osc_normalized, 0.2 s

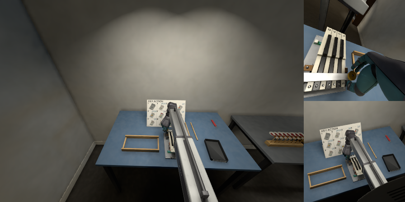R 698 49 113, 6 -4 -100, -84 53 -7, 36, tips 15 22 122, 24 73 122, 6 72 123, -8 29 74, -17 31 65. Base. Camera 43 174 872, 83 2 -56, 3 -100 0

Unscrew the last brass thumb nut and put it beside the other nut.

[0.004, -0.002, 0.005, -0.001, 0.000, -0.083, 0.25, 0.000, 0.000, 0.000, 0.000, 0.000, 0.000, 0.000, 0.000, 0.000, 0.000, 0.000, 0.000, 0.000, 0.000, 0.000, 0.000, 0.000, 0.000]
